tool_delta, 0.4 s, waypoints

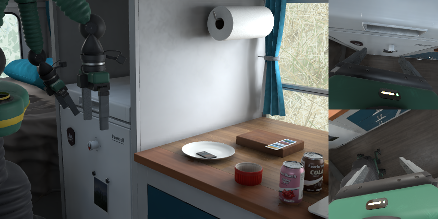R -196 321 1169, 0 100 0, 52 0 -85, 110. L -398 428 1743, 38 87 30, 56 3 -82, 110. Base. Camera 1307, 0 24 97, 100 0 0

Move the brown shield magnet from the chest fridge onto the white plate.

R500499500500500500500 L452385585506557494500 B500500500
